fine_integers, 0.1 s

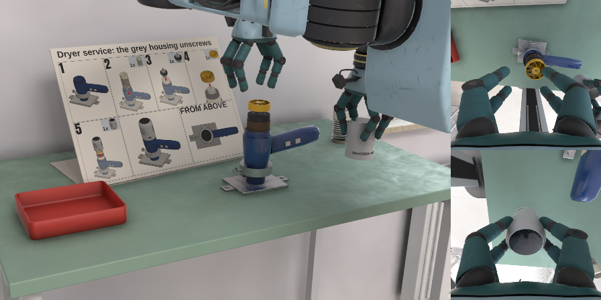R 379 -158 117, 0 0 -100, 100 2 0, 38, tips 20 -27 130, 19 28 130, -19 29 131, -19 -29 131. L 475 60 225, -1 1 -100, 0 -100 -1, 49, tips 19 33 131, 19 -33 131, -19 -33 131, -19 33 131. Base. Camera -477 777 477, 78 -54 -32, -56 -83 3
37866,-15793,11714,21935,22488,21,3790,2009,-2657,12962,1857,2753,13047,-1857,2875,13075,-1857,-2886,13050,47456,6023,22458,-31341,-4,137,4920,1857,3271,13108,1857,-3269,13128,-1857,-3271,13128,-1857,3298,13106,0,0,0

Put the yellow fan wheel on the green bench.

37007,-17473,6748,23092,21319,23,2322,1868,-254,12152,1957,-1139,11150,-1757,-1301,10986,-1757,1223,11049,47462,3878,20409,-31416,-3,59,4963,1857,3291,13110,1857,-3317,13184,-1857,-3317,13184,-1857,3237,13129,-12,0,-1
